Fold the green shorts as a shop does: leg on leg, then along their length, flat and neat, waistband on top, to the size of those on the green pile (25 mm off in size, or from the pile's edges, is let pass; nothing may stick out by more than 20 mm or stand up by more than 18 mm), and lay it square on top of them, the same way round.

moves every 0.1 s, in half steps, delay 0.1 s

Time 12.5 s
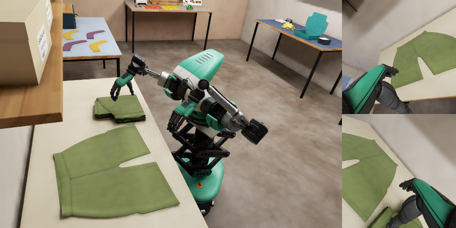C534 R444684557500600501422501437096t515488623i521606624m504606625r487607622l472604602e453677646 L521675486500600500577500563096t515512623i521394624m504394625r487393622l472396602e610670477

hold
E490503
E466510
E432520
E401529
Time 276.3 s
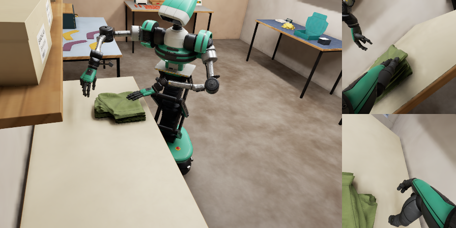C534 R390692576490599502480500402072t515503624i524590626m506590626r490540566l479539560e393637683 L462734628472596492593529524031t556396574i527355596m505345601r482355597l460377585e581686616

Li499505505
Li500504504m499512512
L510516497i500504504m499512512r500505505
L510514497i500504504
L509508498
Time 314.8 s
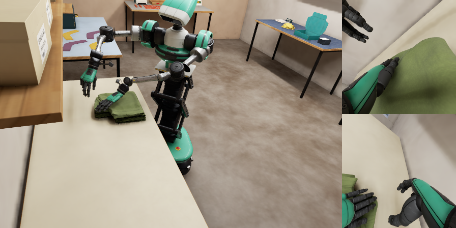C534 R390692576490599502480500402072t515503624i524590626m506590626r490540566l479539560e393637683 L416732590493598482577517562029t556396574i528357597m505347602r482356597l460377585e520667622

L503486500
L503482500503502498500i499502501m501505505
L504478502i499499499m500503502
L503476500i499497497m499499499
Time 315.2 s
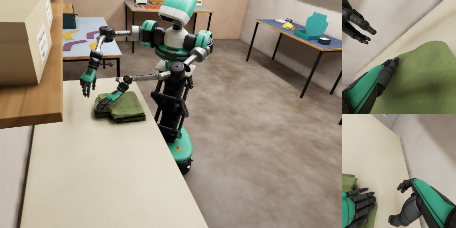C534 R390692576490599502480500402072t515503624i524590626m506590626r490540566l479539560e393637683 L416729590495598483578515561025t556396574i528361601m507352607r482356597l460377585e521666621

L502476499501502502500i499497497m498495495e508488484
L503478498i499498498m498494494e511488484
L504482499
L507484500500502503500
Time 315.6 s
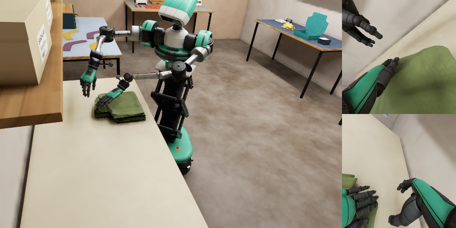C534 R390692576490599502480500402072t515503624i524590626m506590626r490540566l479539560e393637683 L417724590494598484578515561029t556396574i527357597m505348603r482356597l460377585e523664618

L510488500
L522490499500504503500
L537492499501506504500
L556494500501508504500
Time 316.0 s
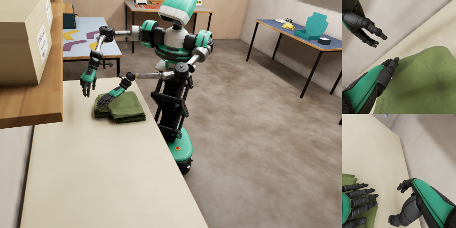C534 R390692576490599502480500402072t515503624i524590626m506590626r490540566l479539560e393637683 L420722590491598483579517559029t556396574i527357597m504347602r482356597l460377585e527664614

L568494501501508504500
L576494500502510506500e588502461
L580496502504510505500
L578498501502510503500
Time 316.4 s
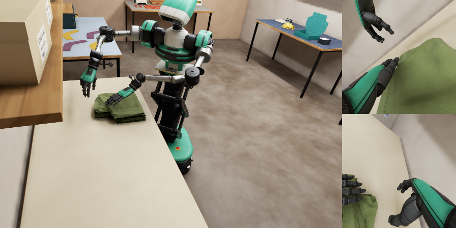C534 R390692576490599502480500402072t515503624i524590626m506590626r490540566l479539560e393637683 L435720590486598485582520553029t556396574i527357597m504347602r482356597l460377585e545666606

L574500501502510503500
L571502501502510503500
L571506501502512503500e580490489
L573508500501512502500
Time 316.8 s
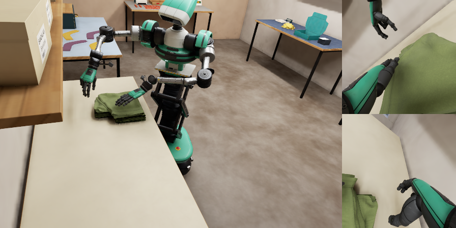C534 R390692576490599502480500402072t515503624i524590626m506590626r490540566l479539560e393637683 L451720591482598487585522547029t556396574i527357597m504347602r482356597l460377585e563667602

L573510500501512502500
L568514501502510503500
L563514500502510503500
L548514501501508502500
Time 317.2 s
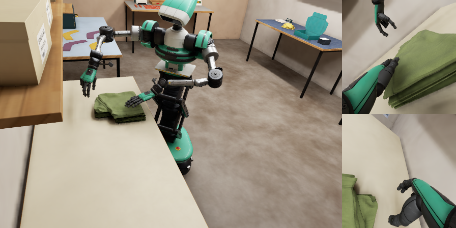C534 R390692576490599502480500402072t515503624i524590626m506590626r490540566l479539560e393637683 L464723591479597489588524541029t556396574i527357597m504347602r482356597l460377585e580665602

L536514501500506500500
L523516500
L513516500
L508516501
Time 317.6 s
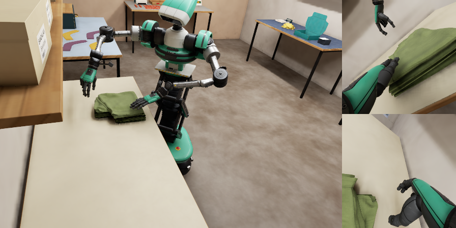C534 R390692576490599502480500402072t515503624i524590626m506590626r490540566l479539560e393637683 L473726591478597491590524537029t556396574i527357597m504347602r482356597l460377585e588664604

L506516501
L504516502
L504516502e498502501
L503516500
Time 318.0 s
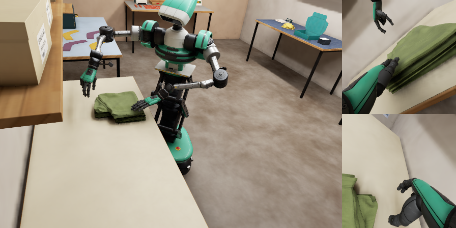C534 R390692576490599502480500402072t515503624i524590626m506590626r490540566l479539560e393637683 L474730591478597491590524537029t556396574i527357597m504347602r482356597l460377585e589666605

L503516500
L503518500
L502514499
L500514500
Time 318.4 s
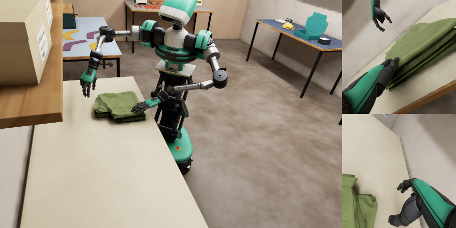C534 R390692576490599502480500402072t515503624i524590626m506590626r490540566l479539560e393637683 L474733591477597490590524537030t556396574i527357597m504346601r482355597l460377585e589667605

L501516502
Lm500502503r500500501
L502510499m500503504
Lm500505505r501502503
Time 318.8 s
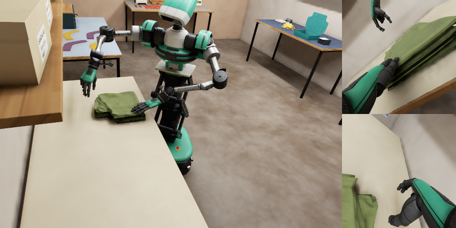C534 R390692576490599502480500402072t515503624i524590626m506590626r490540566l479539560e393637683 L474735591476597490589526537031t556396574i527356596m504344599r482354595l460377585e589669606

Lm500504504
Li500501502m500505506
Lm500506506r500502503
Lm500506507
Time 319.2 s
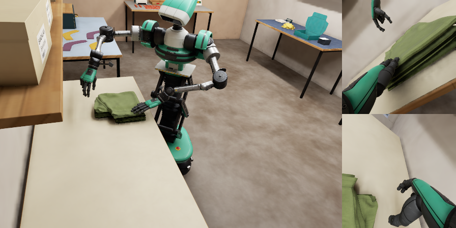C534 R390692576490599502480500402072t515503624i524590626m506590626r490540566l479539560e393637683 L474735591476596489589527537031t556396574i527356596m504344599r482354596l460377585e589669607

L504508502m500507507r500503503
Li500501501m500507508r500501501
L507508502i500501500r500501501
L510508503i500501501m500507508r501503503
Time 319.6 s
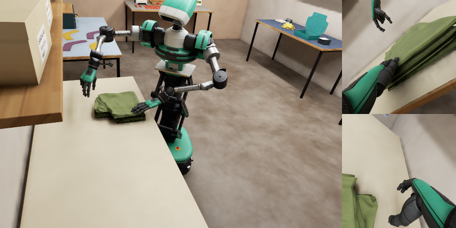C534 R390692576490599502480500402072t515503624i524590626m506590626r490540566l479539560e393637683 L474734591476596490589527537031t556396574i527356596m504345600r482354596l460377585e589669607

L510508503i500502502m500508509
L510508503
L511510504r500503503
L512510503m500509509r500503503
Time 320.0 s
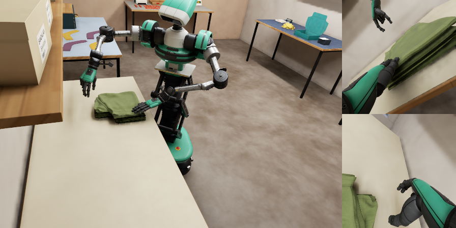C534 R390692576490599502480500402072t515503624i524590626m506590626r490540566l479539560e393637683 L475734591476596490589526536030t556396574i527357597m504345600r483355597l460377585e590669607

L512510503m500509510
L512510503
L512510503m500509510
L512510503
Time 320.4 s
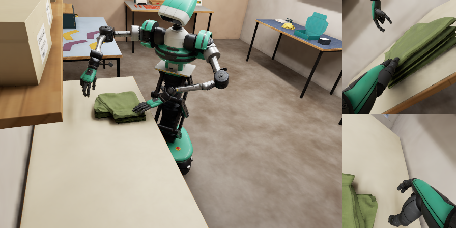C534 R390692576490599502480500402072t515503624i524590626m506590626r490540566l479539560e393637683 L477734592476596489589527536030t556396574i527357597m505345600r483355597l460377585e592668607

Lm500510510r499503503
L510510503
Lm500510511
Lm500510510
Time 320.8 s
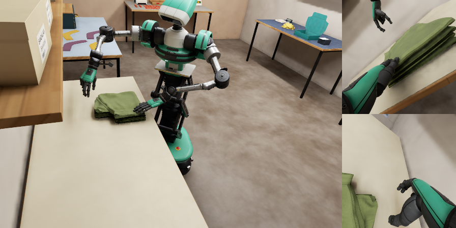C534 R390692576490599502480500402072t515503624i524590626m506590626r490540566l479539560e393637683 L477734592475596489589527536030t556396574i527357597m504346601r482356598l460377585e593668608

Li499501501m500511511r500502503
hold
hold
L506510501
L506506501
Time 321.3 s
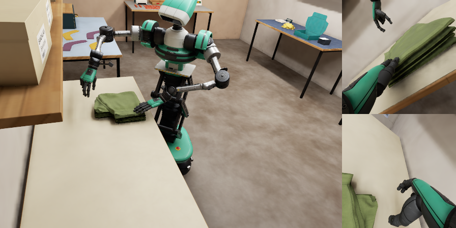C534 R390692576490599502480500402072t515503624i524590626m506590626r490540566l479539560e393637683 L478734592475596489589527536029t556396574i526357597m504346601r482356598l460377585e593668608

L506500501
L506494501m500511510r500501501
L503490500i500499500
L501486502m499508507
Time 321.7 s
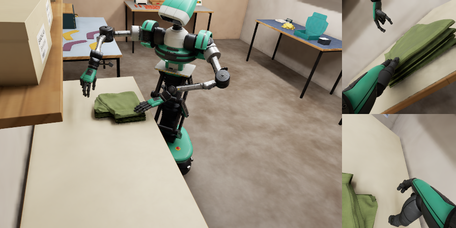C534 R390692576490599502480500402072t515503624i524590626m506590626r490540566l479539560e393637683 L478732592476597490589526536027t556396574i526358598m505350605r483357600l460377585e593667607

L500484500502500499500m499505505r500498498
L500482500i501500499
L497480500i501499498m500500501
L496480501i500500499m500495496
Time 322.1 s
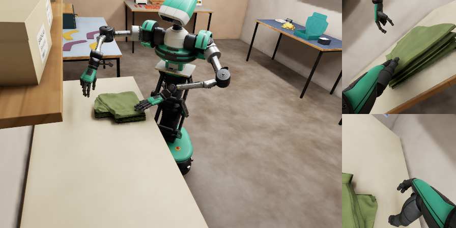C534 R390692576490599502480500402072t515503624i524590626m506590626r490540566l479539560e393637683 L478729592477597491590525537025t556396574i527357597m504356611r482355598l460377585e594666606

L494482499498500501500m500492492
L491484502
L486486505m500496495
L472486513500498503500e478502491
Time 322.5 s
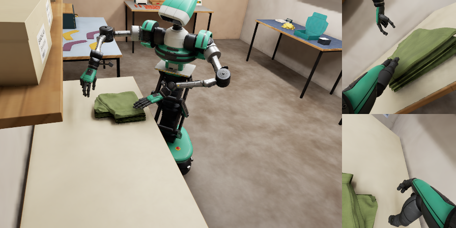C534 R390692576490599502480500402072t515503624i524590626m506590626r490540566l479539560e393637683 L476725592476597490589526536029t556396574i526357596m504348603r482355598l460377585e593664606

L459488522e466510491
L442488529500498503500e450520493
L431488535
L422492539498498501500
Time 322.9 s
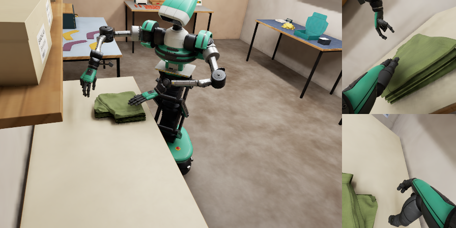C534 R390692576490599502480500402072t515503624i524590626m506590626r490540566l479539560e393637683 L466723597475596489588527538029t556396574i526357596m504347602r482355598l460377585e586666604

L417494543498496501500
L419494542498496504500
L422498539e423520514
L419502536500498503500e417516516
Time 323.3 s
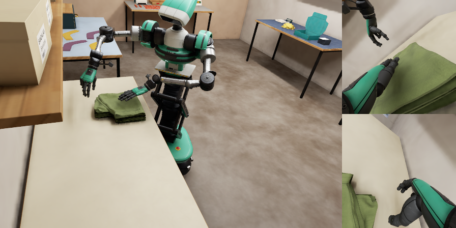C534 R390692576490599502480500402072t515503624i524590626m506590626r490540566l479539560e393637683 L449722606474596488587529540029t556396574i526357596m504347602r482355598l460377585e569673605

L413504538498496504500e413516524
L412508539
L413508538498498504500
L423512534498498504500
